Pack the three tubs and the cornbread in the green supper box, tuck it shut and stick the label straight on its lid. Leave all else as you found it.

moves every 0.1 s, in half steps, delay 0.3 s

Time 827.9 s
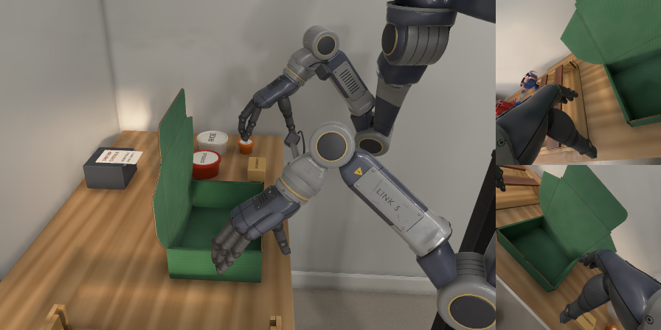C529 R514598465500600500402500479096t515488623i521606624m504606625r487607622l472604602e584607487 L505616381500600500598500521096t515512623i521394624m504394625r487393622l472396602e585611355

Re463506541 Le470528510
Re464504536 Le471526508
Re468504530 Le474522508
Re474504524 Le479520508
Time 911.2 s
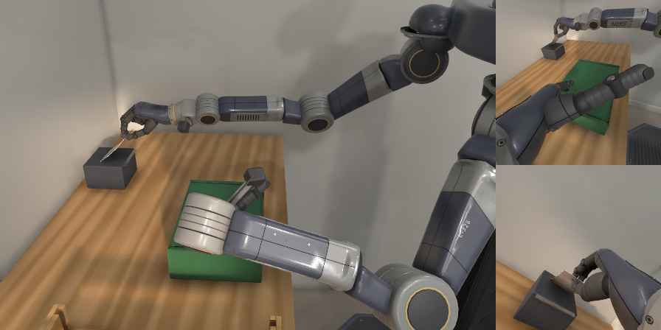C529 R419616500433574503426433503000t515543623i523555624m506555624r490542556l478542551e550601510 L494621394541585533562500422096t623489537i530367608m504365617r491467567l481466562e559606346

R576492434500500507500e547560477
R577502423500500507500
R578504421500500507500
R578506421500500507500
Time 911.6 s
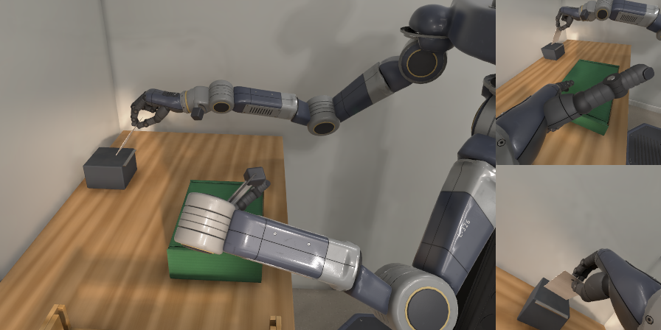C529 R428605496433574503426432503000t515542623i523554624m507554624r490543556l478542551e555605514 L494621394541585533562500422096t623489537i530367608m504365617r491467567l481466562e559606346

R578506421500500507500
R579506420499500509500
R578508418502498508500
R577506420502498508500
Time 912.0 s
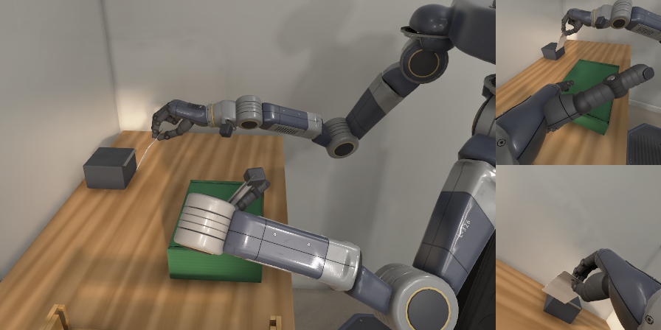C529 R447606477428569503431428503000t515542623i523554624m507554624r490543556l478542551e568618506 L494621394541585533562500422096t623489537i530367608m504365617r491467567l481466562e559606346

R578506421500500507500
R578506421500500507500
R577506420500500507500e535512484
R577506420500500507500e528508489
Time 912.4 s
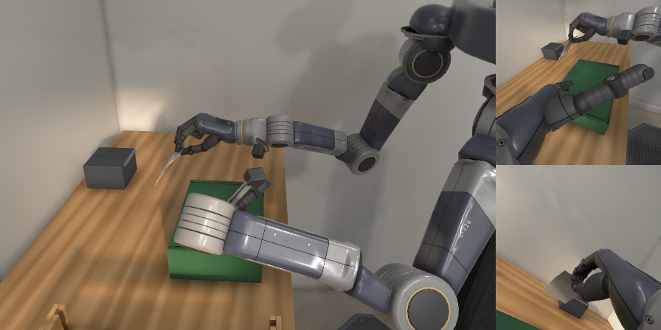C529 R465607459424564503436423502000t515542623i523554624m507554624r490543556l478542551e580626497 L494621394541585533562500422096t623489537i530367608m504365617r491467567l481466562e559606346

R575504426500500507500e522506487
R565504436500498507500
R548504452
R527502474501500503500
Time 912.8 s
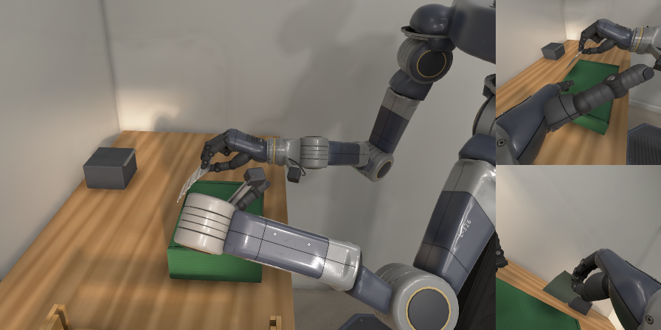C529 R482608441420560503440420502000t515542623i523554624m507554624r490543556l478542551e589629492 L494621394541585533562500422096t623489537i530367608m504365617r491467567l481466562e559606346

hold
Rt499507497m499497499
hold
hold
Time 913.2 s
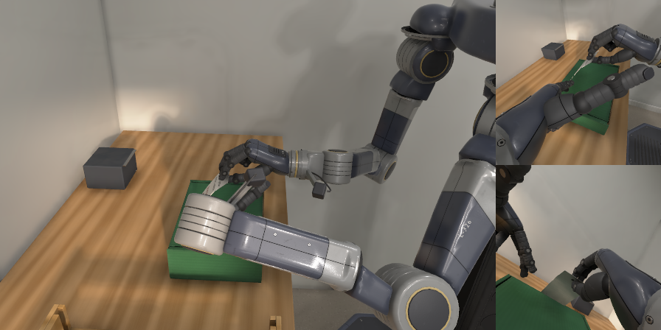C529 R490609433418557503443418502000t515542623i523554624m507554624r490543556l478542551e591630491 L494621394541585533562500422096t623489537i530367608m504365617r491467567l481466562e559606346

hold
R503508502 L501498503
R505518503 L497498505
R505520503 L496500507
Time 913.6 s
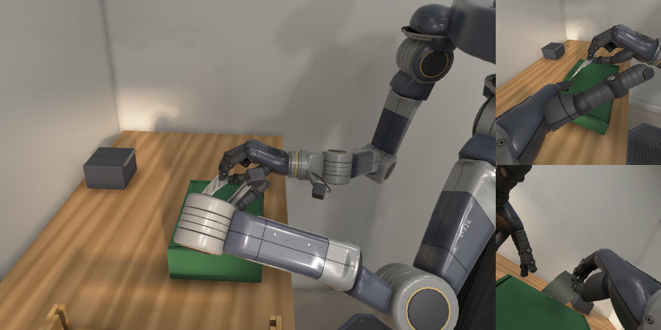C529 R490609433418557503443418502000t515542623i523554624m506554625r490543556l478542551e591630491 L494621394541585533562500422096t623489537i530367608m504365617r491467567l481466562e559606346

R505516503 L496500507500502500500
R503514502 L496500507
R503512502 L497500510
R509514501 L497500510
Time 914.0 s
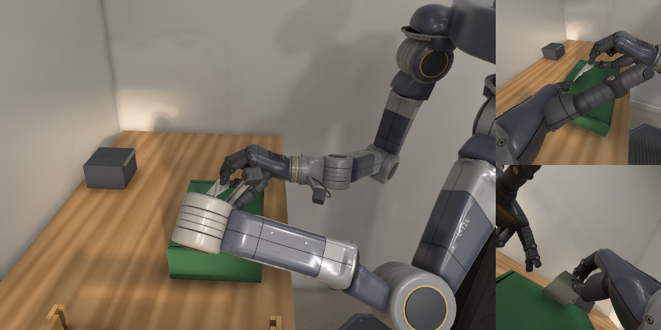C529 R491613433418557503443418502000t515542623i523554624m506554625r490543556l478542551e593631491 L493622395541585533562500422096t623489537i530367608m504365617r491467567l481466562e558605347

R513518501 L497500510
R516522500 L498502511
R518524501 L499502513
R516524500 L498504515
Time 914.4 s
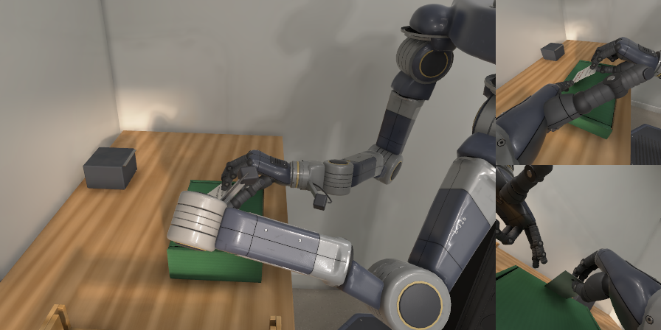C529 R492616433418557503443418502000t515542623i523554624m506554625r490543556l478542551e596631491 L492622396542585533562500421096t623489537i530367608m504365617r491467567l481466562e556605347

R514522499 L500504516
R512518500 L500504516
R511516502 L500504516
R509512501 L501504514
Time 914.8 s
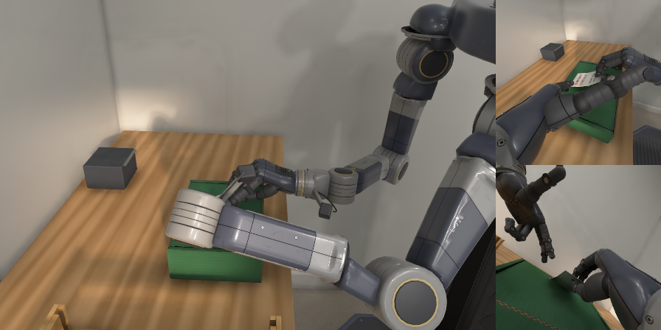C529 R495621433418557503443418502000t515542623i523554624m506554625r490543556l478542551e600631492 L491623399542585533562500421096t623489537i530367608m504365617r491467567l481466562e556605349

R509510501 L500502512
R506506501 L500500507
hold
hold
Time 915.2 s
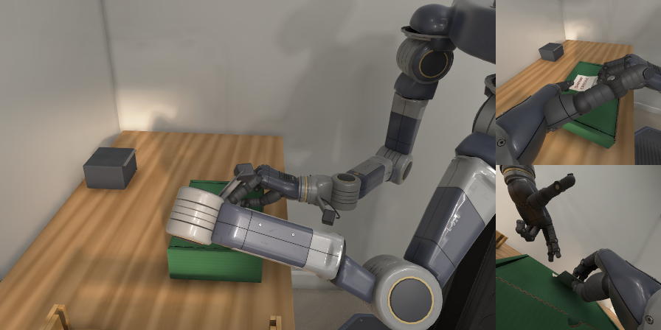C529 R497625433418557503443418502000t515542623i523554624m506554625r490543556l478542551e603632492 L490624402542585533562500421096t623489537i530367608m504365617r491467567l481466562e555605350

Rt498506498
hold
hold
R501498503
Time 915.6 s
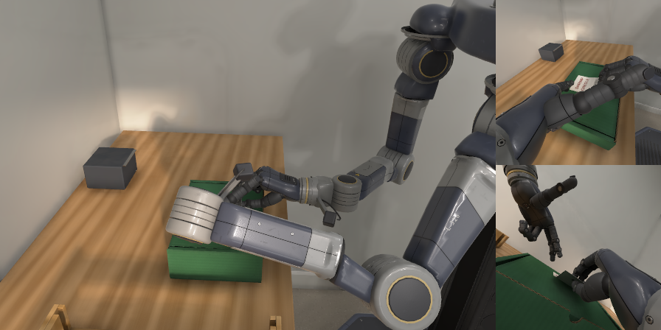C529 R497626433418557503443418502000t515542623i523554624m506554625r490543556l478542551e604632492 L490624402542585533562500421096t623489537i530367608m504365617r491467567l481466562e555605350

hold
hold
L510500518494506506500
L519500535487512511500
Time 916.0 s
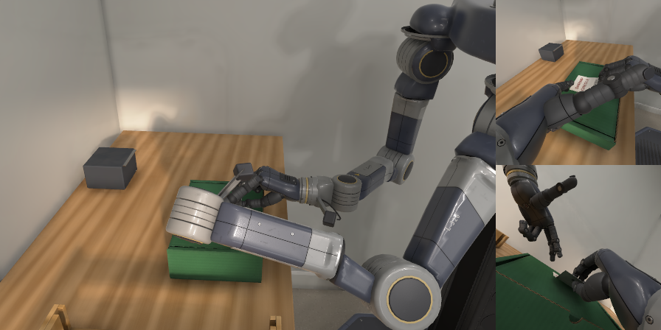C529 R497625433418557503443418502000t514542623i523554624m506554625r490543556l478542551e604632492 L490624402542585533562500421096t623489537i530367608m504365617r491467567l481466562e555605350

L522500544483514513500
L522502544482516515500e493496503
L519506538484514514500
L514508527486512512500
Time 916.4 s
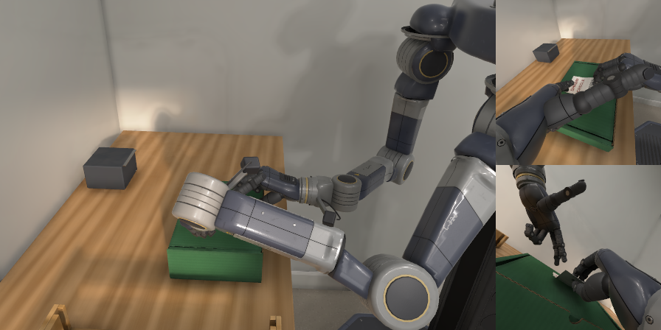C529 R497625433418557503443418502000t514542623i523554624m506554625r490543556l478542551e604632492 L492625407539589524557498418096t623489537i530367608m504365617r491467567l481466562e555606351

L509512520489510510500
L506516513492508509500
L505522508495506504500
L503524502
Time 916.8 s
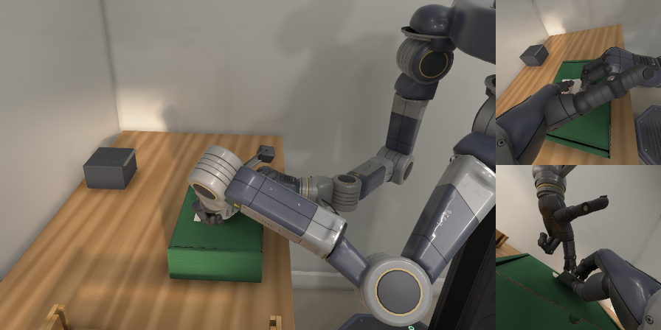C529 R497625433418557503443418502000t514542623i523554624m506554625r490543556l478542551e604632492 L495626413532594511549493413096t623489537i530367608m504365617r491467567l481466562e553605352

L503516499m499502501
L503512502m497504503
Lm495508505
Lm494511506
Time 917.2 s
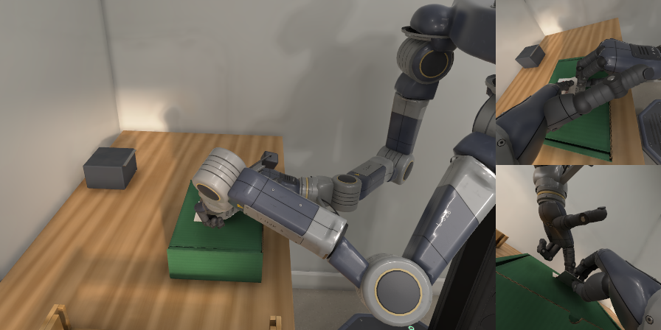C529 R497625433418557503443418502000t514542623i523554624m506554625r490543556l478542551e604632492 L495630414528596507546493412096t623489537i530367608m506363615r491467567l481466562e554606353

R502498501t500505498i500498500 Lm493512507
Rt500502500i500499500m500499500 Lm492512506
Rt500499500i500501500m500501500 Lm492511506
Rt500498500i500502500m500502500 Lm493510506
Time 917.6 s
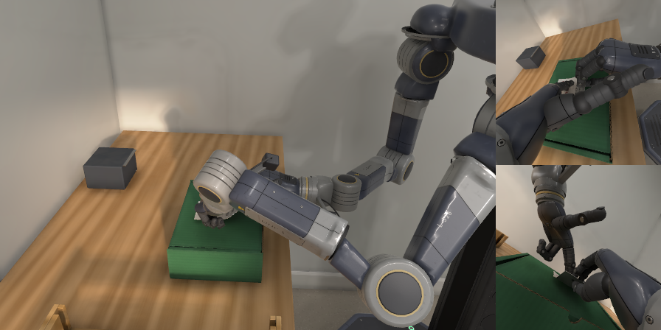C529 R497625433418557503443418502000t514542623i523554624m506554625r490543556l478542551e604632492 L495630415528596508546494411096t623489537i530367608m505364615r491467567l481466562e555607353

Rt500497500i500504500m500504500 Lm494509506
Rt500495500i500505500m500505500 Lm495508505
Rt500492500i500505500m500506500r500498503l501498502 Lm496509506
Rt501492501i500504501l501497503 Lm497510506
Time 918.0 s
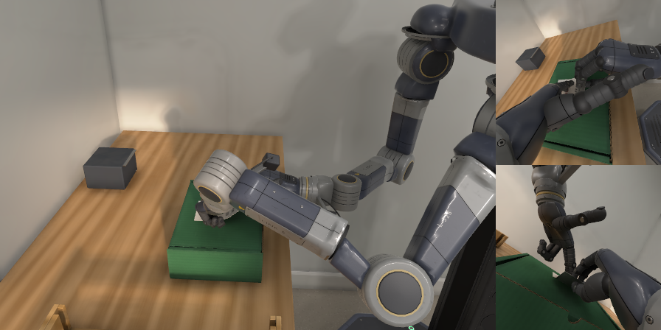C529 R497625433418557503443418502000t514540623i523555624m506556625r490543556l478542551e604632492 L496630415527596508545495411096t623489537i530367608m503364616r491467567l481466562e555607353

Rt501492501r500498507l500498506 Lm498510506
Rr500500505 Lm498511506
Rt501497500i500501500r500500503l501500503 Lm498510505
R507496500r500500502l501500502 L504512498
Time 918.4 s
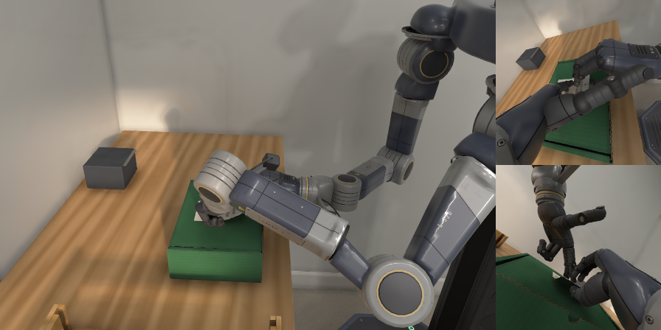C529 R497625433418557503443418502015t514531624i523561625m506562625r490541559l479539554e604632492 L495630415527596508545495411096t623489537i530367608m504364616r491467567l481466562e555607353

R513494501t501500500r500500502 L504514498
R522490499r500500502l500500502 L504514498m496511506
R531488500499500497500t500501500 Lm494512506
R540486499499500495500t499501500r500499501 Lm491510506
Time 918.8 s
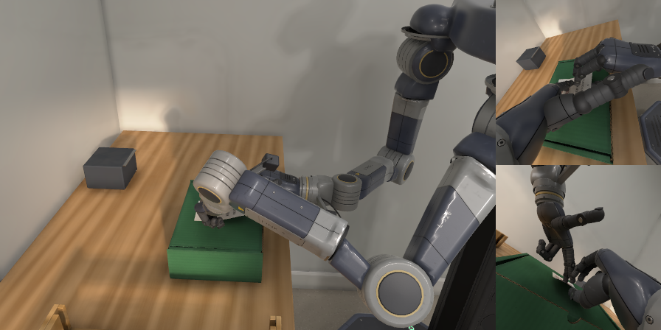C529 R497625433418557503443418502020t515528624i523563625m506562625r490541564l479539558e604632492 L495630415527596509546495411096t623489537i530367608m506364616r491467567l481466562e555607353

R547486500500498493500t499502500 Lm491508505
R546488502501498491500 Lm491506505
R536490503500500493500 L501514498m491506504
R522494502499500495500t499502499 Lm491507505
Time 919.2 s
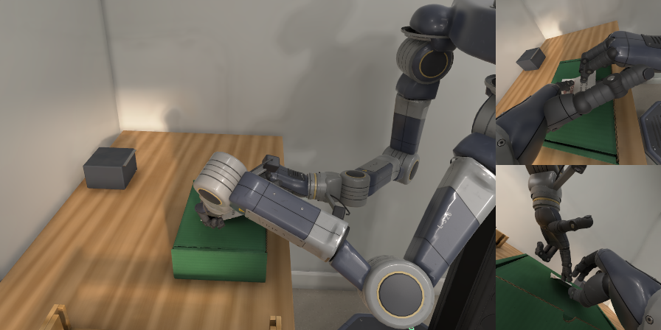C529 R503623434420559503441419502019t516529625i523563625m506562625r490540566l479539560e608632492 L496630415527596509545496411096t623489537i530367608m508366617r491467567l481466562e555607353

Lm491510506
Lm491512506
Lm491511506
Rt500499500 Lm491511506
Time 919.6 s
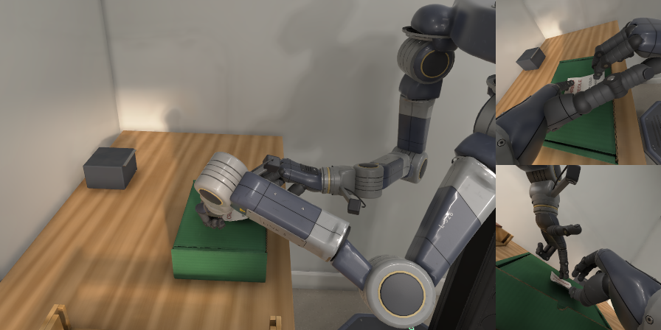C529 R510622434422563502437422502017t515531624i523563625m506562625r490540566l479539560e614632492 L496631415527596509545496411096t623489537i530367608m505363616r491467567l481466562e555607353

Lm491512506
R499500502
R497500501
Lm492513507
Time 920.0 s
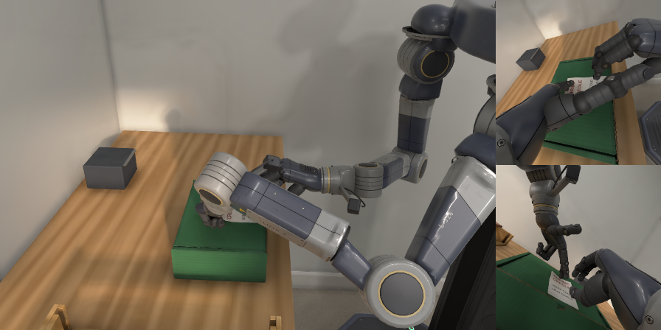C529 R509622434422563502437422502017t515531624i523563625m506562625r490540566l479539560e613632492 L496631415527596509545496411096t623489537i530367608m505363616r491467567l481466562e555607353

hold
hold
R502496524500500496500t500491500i500509500m500510500 L502500497
R502494550499500490500t500484500i500517500m500517500 L503488495
R502490567499500486500 L505478496m495512506
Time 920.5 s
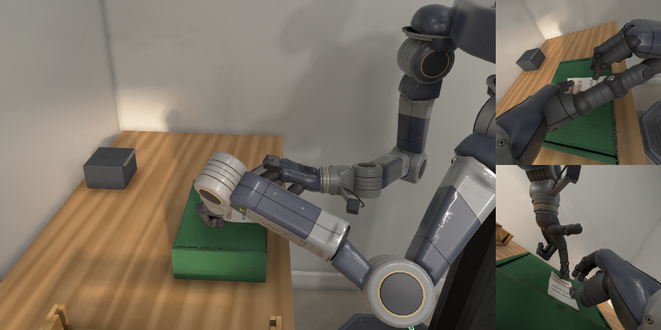C529 R509622434423563503437422502017t515531624i523563625m506562625r490540566l479539560e613632492 L496631415527596509545496411096t623489537i530367608m504364616r491467567l481466562e555607353

R504486575500500484500 L513474498493496496500m501507503
R503486579500500484500i500502500 L538478507494488499500m507497498
R502486581499500483500 L569484514494478499500m506491495
R499486579499500483500 L598488520494468499500m504492496e559544491
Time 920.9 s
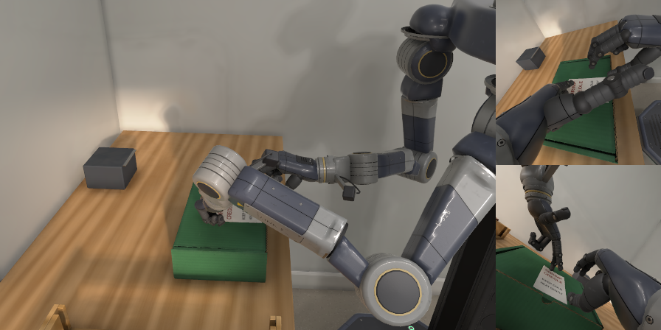C529 R509621444427568502432427502045t515517624i524577625m506577625r490540566l479539560e621631491 L496628415528596507545493411096t623489537i530367608m497373621r491467567l481466562e554606353

R491488576499500483500 L613492526493460500500m501495497e570550500
R481488577499500483500 L600498528492458502500e562544514
R470488580500500481500 L577504528491460504500
R464490579500500481500 L552516527487464506500
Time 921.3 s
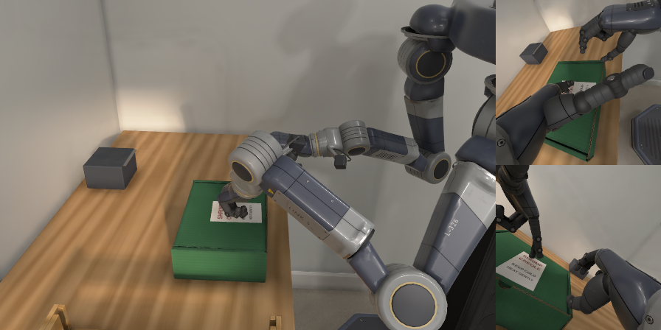C529 R509619459435576502424435503050t515515624i524579625m506579625r490540566l479539560e626629489 L506625417528596507556490418096t623489537i530367608m503369618r491467567l481466562e562612352

R461490575499500483500 L534526525485468510500
R462490566498500485500 L523530523487472511500
R467492555499500486500 L515528521487474513500
R478494536501500491500 L509520520487476513500
